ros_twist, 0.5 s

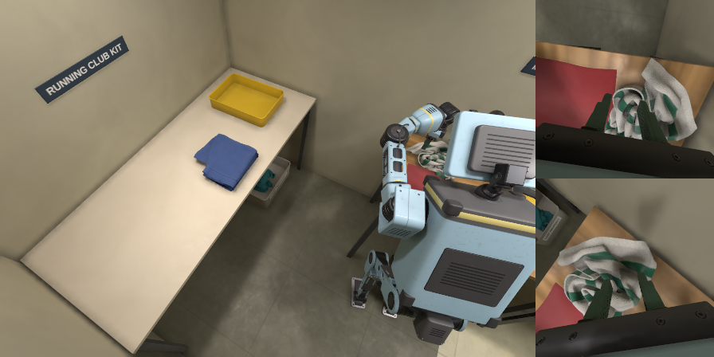R 671 -107 131, 24 22 -95, 59 -81 -4, 40. L 586 53 136, -9 1 -100, 93 -36 -9, 41. Base. Camera -514 625 1204, 54 14 -83, 25 -97 0

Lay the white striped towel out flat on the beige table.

right_twist: {linear: {x: 0.051, y: 0.024, z: -0.041}, angular: {x: 0.02, y: -0.21, z: -0.65}}
right_gripper: {position: 0.040}
left_twist: {linear: {x: 0.073, y: 0.019, z: -0.035}, angular: {x: -0.02, y: -0.09, z: -0.51}}
left_gripper: {position: 0.041}
cmd_vel: {linear: {x: 0.000, y: 0.000}, angular: {z: 0.000}}
